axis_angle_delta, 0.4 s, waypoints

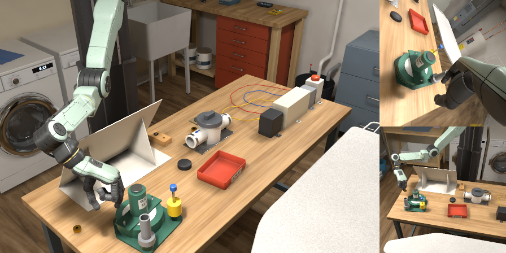R 677 -311 1022, 21 -9 -97, 41 91 0, 23, tips 19 27 148, 20 86 150, 8 52 90, -14 48 80. Base. Camera 1539 -531 1819, -73 43 -53, 51 86 -1

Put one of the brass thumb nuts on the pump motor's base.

position: -4.8 -8.8 -4.8; rotation: 0.19 0.28 -0.94 20.8; gripper: 2.3; thumb: 0.0 0.0 0.0; index: 0.0 0.0 0.0; middle: 0.0 0.0 0.0; ring: 0.0 0.0 0.0
base: 0.0 0.0 0.0
